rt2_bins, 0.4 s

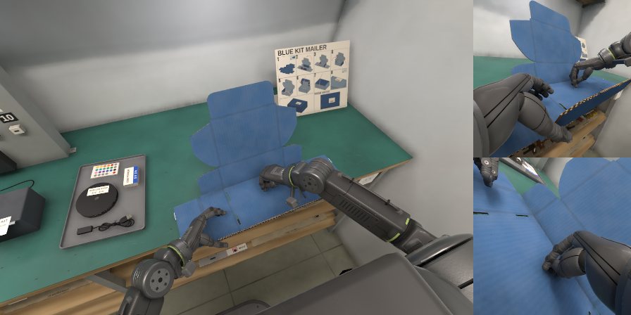R 435 -238 811, 11 10 -99, 85 50 15, 0, tips 11 50 98, 18 35 101, 3 37 101, -11 41 101, -23 43 92. L 344 -69 834, -7 -82 -57, -95 23 -23, 71, tips 12 3 105, 18 -81 105, 4 -82 105, -10 -82 102, -24 -83 88. Base. Head -20 50. Camera 121 -27 1400, 60 -22 -77, -34 -94 0

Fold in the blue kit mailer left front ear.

0 128 128 128 128 128 128 255 128 128 128 129 128 127 128 128 128 128 128 128 128 128 128 161 102 144 117 134 116 27 128 129 128 128 127 128 128 128 128 128 128 128 128 130 129 128 128 128 128 128
